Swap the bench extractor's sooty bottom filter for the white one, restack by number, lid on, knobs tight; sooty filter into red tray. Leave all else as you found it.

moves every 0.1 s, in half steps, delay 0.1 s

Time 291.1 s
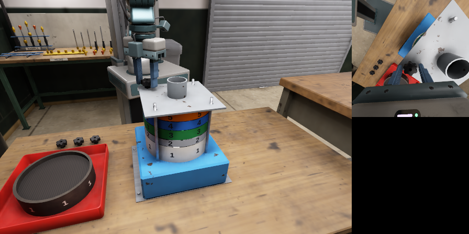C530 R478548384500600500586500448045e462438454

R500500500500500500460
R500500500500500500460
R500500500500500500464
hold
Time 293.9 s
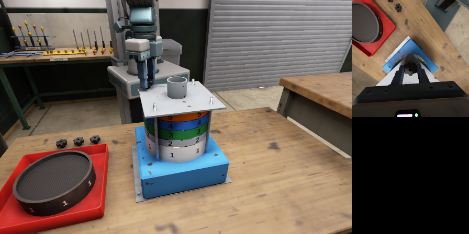C530 R479548384501600500552500586033e481440457

R494498500500592502500
R494498500500546502500
R496498501500512502512
hold
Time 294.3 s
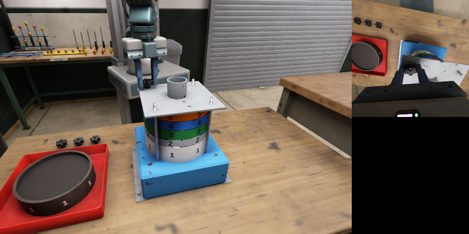C530 R479548384501600500588499548033e487442457

hold
R498500500500500500500
R500502498500474500500
R498500500500428500500
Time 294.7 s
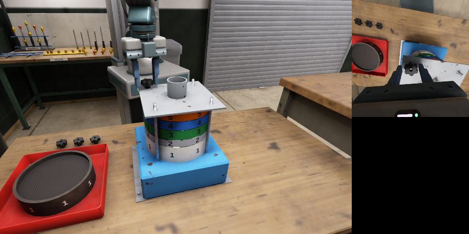C530 R478548384500600500587500549045e487442458

R500500500500394502500
R500500500500384500500
R500500500502382500500
R500500500502382500500
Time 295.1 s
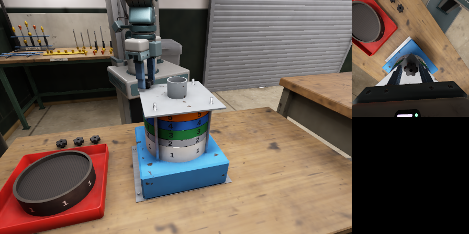C530 R479548384500600500529500596045e481440457

R500500500500382500500
R500500500500382500500
R500500500500382500500
R500500500500384500500
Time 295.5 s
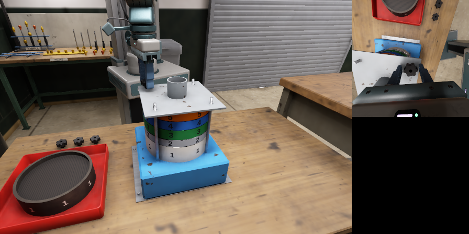C530 R479548384500600500445500583045e476439456

R500500500500384502500
R500500500500382502500
R500500500502382500500
R500500500502382500500
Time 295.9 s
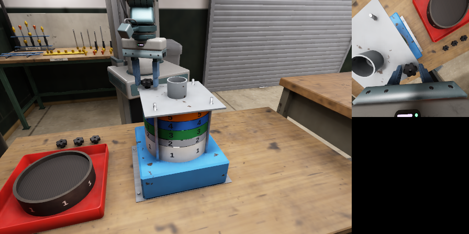C530 R479548384500600500401500512045e472439456

R500500500500382500500
R500500500500382500500
R500500500500382502500
R500500500500382502500
